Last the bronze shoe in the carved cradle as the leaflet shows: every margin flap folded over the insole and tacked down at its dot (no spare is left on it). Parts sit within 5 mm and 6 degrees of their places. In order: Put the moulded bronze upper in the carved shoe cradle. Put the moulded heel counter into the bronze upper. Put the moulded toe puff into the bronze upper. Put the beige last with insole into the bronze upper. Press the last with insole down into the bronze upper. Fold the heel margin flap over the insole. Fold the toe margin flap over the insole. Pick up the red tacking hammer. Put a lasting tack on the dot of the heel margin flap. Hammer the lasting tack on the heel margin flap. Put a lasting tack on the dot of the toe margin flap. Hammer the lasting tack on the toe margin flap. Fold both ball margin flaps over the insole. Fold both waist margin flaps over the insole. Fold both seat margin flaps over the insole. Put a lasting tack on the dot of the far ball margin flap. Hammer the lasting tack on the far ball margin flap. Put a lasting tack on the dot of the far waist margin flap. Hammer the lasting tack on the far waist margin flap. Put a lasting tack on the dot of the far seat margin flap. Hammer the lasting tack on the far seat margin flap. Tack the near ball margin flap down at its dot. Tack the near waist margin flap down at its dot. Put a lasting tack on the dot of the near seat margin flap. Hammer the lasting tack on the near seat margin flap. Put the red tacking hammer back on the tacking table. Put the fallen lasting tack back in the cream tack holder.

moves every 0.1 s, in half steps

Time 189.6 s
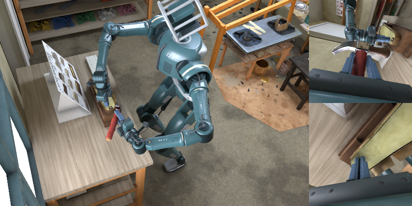C550 R454842527512599498520500598003e455772601 L473804483445502584501600499031e575787449

R500492500
R500484500
R500474500
R500466500
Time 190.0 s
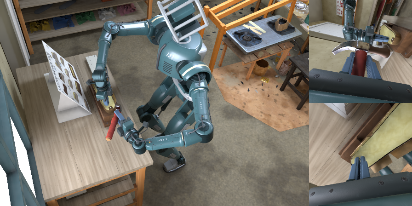C550 R454839527512599498520500598003e456770602 L473804483445502584501600499031e575787449

R500470500
R500478502
R500488500
R500496500
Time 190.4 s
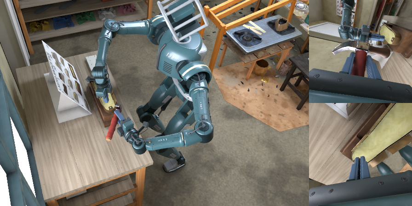C550 R454834527512599498520500598003e456768602 L473804483445502584501600499031e575787449

hold
hold
R492498523500498500500
R481496550500496500500
R466492582498496500500
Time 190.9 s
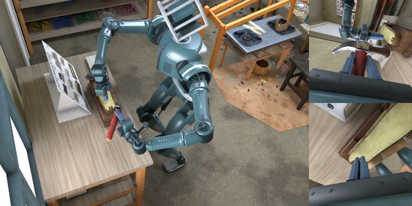C550 R452833532512599498518500598003e454767607 L473804482445502584501600499031e575787449

R458490605498494500500
R455490613498492500500
R457490613500492502500
R457490613500492502500
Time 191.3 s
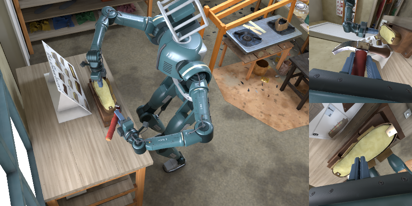C550 R443831556511599496513502599003e451765631 L473804483445502584501600499031e575787449

R457492613500492502500
R459496613500490502500e516498599
R459498611498488502500
R461504610498488502500
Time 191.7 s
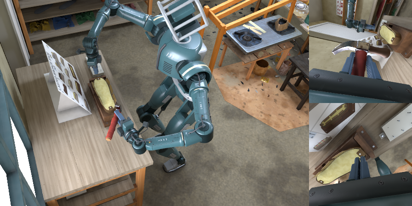C550 R433830581509599496505504600003e454765653 L473804482445502584501600499031e575787449

R463512612498484504500
R472530603499476506500
R483550590501470508500
R494568577503464508500
